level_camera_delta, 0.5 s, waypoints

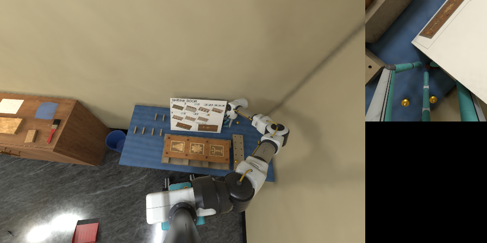R 343 1211 555, -19 98 -6, -13 3 99, 27, tips 0 -20 199, 17 10 200, -17 10 200. Base. Camera 1235, 0 90 43, 100 1 0

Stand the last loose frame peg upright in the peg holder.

R498510500501495501499t500501500i499499500m500500500 B500500500
